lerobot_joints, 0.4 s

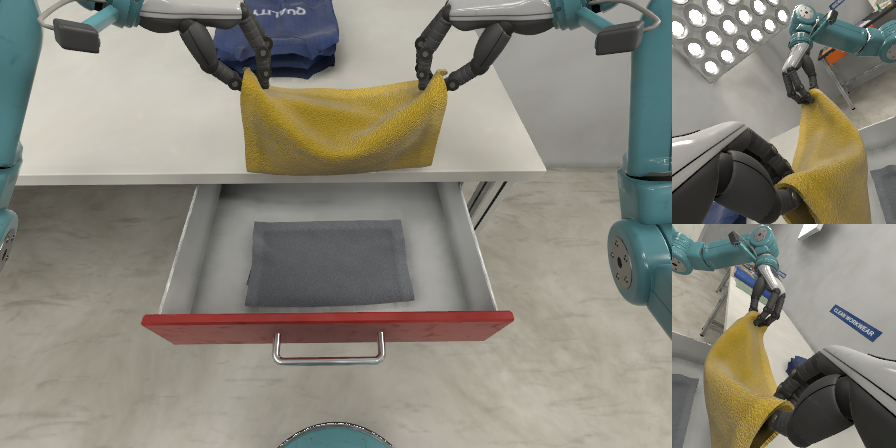R joints 67 22 -14 98 72 -94 -15, 579 -129 976, 6 29 -95, 51 82 28, 3, tips 16 42 122, 22 59 125, 4 61 124. L joints 72 30 -28 97 80 -82 -12, 581 109 977, 6 -30 -95, -49 83 -29, 4, tips 16 -39 123, 21 -58 125, 4 -58 125. Torso joints 179. Base. Head 0 56. Camera 197 0 1219, 56 0 -83, 0 -100 0
{"right_j1.pos": 67.1, "right_j2.pos": 22.0, "right_j3.pos": -14.3, "right_j4.pos": 97.9, "right_j5.pos": 71.5, "right_j6.pos": -94.0, "right_j7.pos": -14.9, "right_grip.pos": 3, "right_thumb_x.pos": 16.3, "right_thumb_y.pos": 41.8, "right_thumb_z.pos": 122.1, "right_index_x.pos": 21.7, "right_index_y.pos": 58.9, "right_index_z.pos": 124.8, "right_middle_x.pos": 4.4, "right_middle_y.pos": 60.6, "right_middle_z.pos": 124.2, "left_j1.pos": 72.3, "left_j2.pos": 29.6, "left_j3.pos": -27.9, "left_j4.pos": 97.2, "left_j5.pos": 79.7, "left_j6.pos": -82.3, "left_j7.pos": -11.9, "left_grip.pos": 4, "left_thumb_x.pos": 15.7, "left_thumb_y.pos": -39.1, "left_thumb_z.pos": 123.0, "left_index_x.pos": 20.8, "left_index_y.pos": -58.5, "left_index_z.pos": 125.2, "left_middle_x.pos": 4.4, "left_middle_y.pos": -58.3, "left_middle_z.pos": 124.7, "t1.pos": 179.2, "forward.pos": 0.0, "left.pos": 0.0, "turn_left.pos": 0.0, "pan.pos": 0.1, "tilt.pos": 56.0}

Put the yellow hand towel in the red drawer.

{"right_j1.pos": 64.9, "right_j2.pos": 22.9, "right_j3.pos": -13.8, "right_j4.pos": 104.4, "right_j5.pos": 73.3, "right_j6.pos": -96.2, "right_j7.pos": -11.0, "right_grip.pos": 0, "right_thumb_x.pos": 16.8, "right_thumb_y.pos": 50.2, "right_thumb_z.pos": 118.8, "right_index_x.pos": 21.0, "right_index_y.pos": 50.5, "right_index_z.pos": 121.8, "right_middle_x.pos": 4.5, "right_middle_y.pos": 58.6, "right_middle_z.pos": 123.4, "left_j1.pos": 69.6, "left_j2.pos": 32.5, "left_j3.pos": -26.7, "left_j4.pos": 105.0, "left_j5.pos": 80.8, "left_j6.pos": -83.7, "left_j7.pos": -6.7, "left_grip.pos": 0, "left_thumb_x.pos": 16.6, "left_thumb_y.pos": -49.8, "left_thumb_z.pos": 119.2, "left_index_x.pos": 20.3, "left_index_y.pos": -48.8, "left_index_z.pos": 121.9, "left_middle_x.pos": 4.6, "left_middle_y.pos": -54.4, "left_middle_z.pos": 123.0, "t1.pos": 179.3, "forward.pos": 0.1, "left.pos": 0.1, "turn_left.pos": 0.0, "pan.pos": 0.1, "tilt.pos": 56.0}
